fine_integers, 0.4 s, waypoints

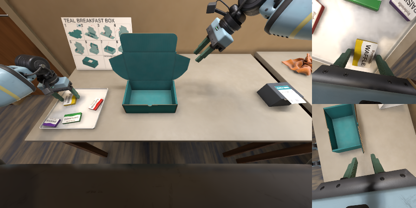R 636 -184 228, 12 47 -88, 99 -2 12, 40. L 561 482 23, 0 0 -100, -23 97 0, 74. Base. Head 0 55. Camera 200 0 479, 57 0 -82, 0 -100 0
63579,-18374,22781,-19861,-20001,-6260,4042,56144,48239,2324,3599,-31183,15,7390,0,0,0,-2,9609

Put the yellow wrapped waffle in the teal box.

63558,-18388,22777,-19861,-20000,-6257,4042,56152,48244,2327,3601,-31182,14,6802,-28,-64,0,7,9605
